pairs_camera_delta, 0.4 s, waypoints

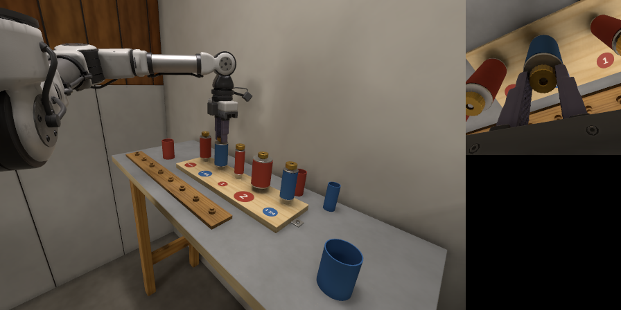R -38 -59 706, -5 93 35, 54 32 -78, 27. Base. Camera 327, 4 -94 -35

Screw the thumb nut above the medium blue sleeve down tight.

position x=+0 y=+2 z=+1 rotation rx=-2.1 ry=+45.9 rz=+17.3 grip=-5 | base forward=+0 left=+0 turn_left=+0.0
